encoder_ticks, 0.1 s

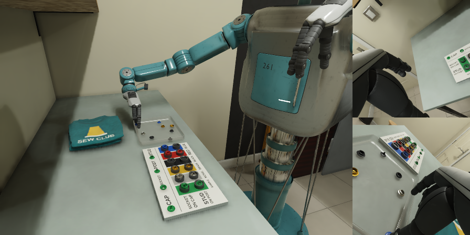R joints 52 40 -32 44 99 -81 -92, 540 -354 32, 6 20 -98, 28 94 21, 54, tips 15 0 125, 15 94 126, 6 43 74. L joints 90 55 -48 136 77 -109 70, 398 222 350, 0 0 -100, -100 0 0, 96, tips 15 12 123, 21 -106 124, 4 -106 125. Torso joints 326. Base. Camera 866 431 429, -51 -76 -41, -83 56 0
2639,2505,1686,2552,3178,1129,1007,54,15,0,125,15,94,126,6,43,74,3075,2674,1503,3594,2919,803,2841,96,15,12,123,21,-106,124,4,-106,125,326,0,0,2048

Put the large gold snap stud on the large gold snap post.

2626,2500,1687,2589,3174,1146,1035,54,15,-1,124,15,94,126,6,43,73,3075,2674,1503,3593,2919,803,2841,96,15,12,123,21,-106,124,4,-106,125,326,0,0,2048
